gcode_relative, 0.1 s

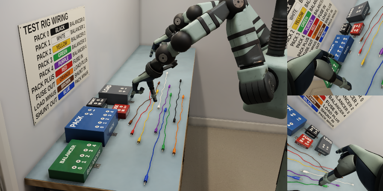R 562 -9 285, 0 0 -100, 100 0 0, 61, tips 13 -11 103, 13 89 104, 5 37 63, -9 34 56. L 451 343 227, -5 4 -100, -100 -3 5, 61, tips 13 11 103, 13 -89 104, 5 -37 63, -9 -34 56. Base. Camera -57 1226 678, 46 -80 -40, -87 -50 1

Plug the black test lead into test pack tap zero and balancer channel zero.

T1 G91 G1 X0.0 Y0.0 Z0.0 A0.0 B0.0 C0.0 S60.5
T2 G91 G1 X0.5 Y0.3 Z-8.4 A1.8 B1.7 C1.2 S60.9
